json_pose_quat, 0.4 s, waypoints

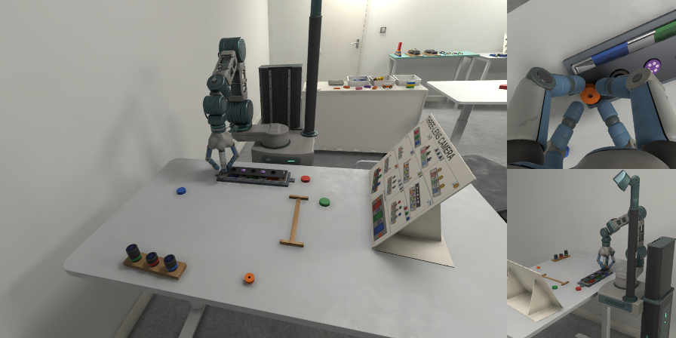R 330 -177 53, 0 0 -100, 93 36 0, 30, tips 0 -24 156, 20 0 154, 0 25 158, -29 0 158. Base. Camera 1165 189 568, -82 -23 -52, -23 97 -7
{"arm": {"position": [0.330, -0.177, 0.053], "rotation": [0.002, 0.565, 0.825, 0.001], "gripper": 0.030, "thumb": [0.000, -0.024, 0.156], "index": [0.020, 0.000, 0.154], "middle": [0.000, 0.025, 0.158], "ring": [-0.029, 0.000, 0.158]}, "base": [0.000, 0.000, 0.000]}

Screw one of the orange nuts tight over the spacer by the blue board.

{"arm": {"rotation": [0.000, 0.160, 0.987, -0.002], "gripper": 0.029, "index": [0.018, 0.000, 0.153]}}
